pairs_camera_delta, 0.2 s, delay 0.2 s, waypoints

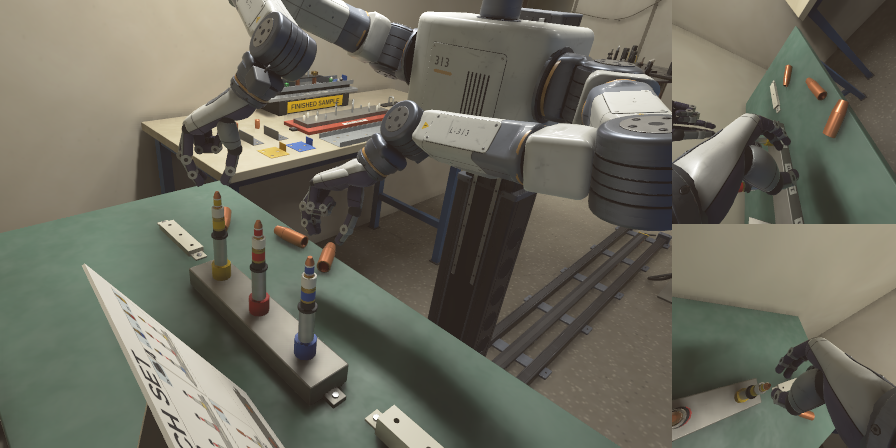R -192 -74 703, -8 87 49, -100 -7 -3, 22, tips 15 28 124, 24 65 126, 6 65 125, -9 40 66, -21 39 59. L -15 14 777, -25 95 17, 83 30 -48, 38, tips 15 -20 124, 24 -73 125, 6 -73 125, -10 -40 66, -21 -39 60. Base. Camera 502, 7 -88 -48

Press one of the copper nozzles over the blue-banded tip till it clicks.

R: position x=-10 y=-11 z=+7 rotation rx=+1.7 ry=-25.0 rz=-14.2 grip=+1 thumb thumb_x=+0 thumb_y=-1 thumb_z=-1 index index_x=+0 index_y=+0 index_z=+0 middle middle_x=+0 middle_y=+0 middle_z=+0 ring ring_x=+0 ring_y=+0 ring_z=+0 little little_x=+0 little_y=+0 little_z=+0 | L: position x=+1 y=+11 z=+95 rotation rx=-5.0 ry=-20.7 rz=-7.6 grip=+1 thumb thumb_x=+0 thumb_y=+0 thumb_z=+0 middle middle_x=+0 middle_y=+0 middle_z=+0 ring ring_x=+0 ring_y=+0 ring_z=+0 little little_x=+0 little_y=+0 little_z=+0 | base forward=+0 left=-1 turn_left=+0.0
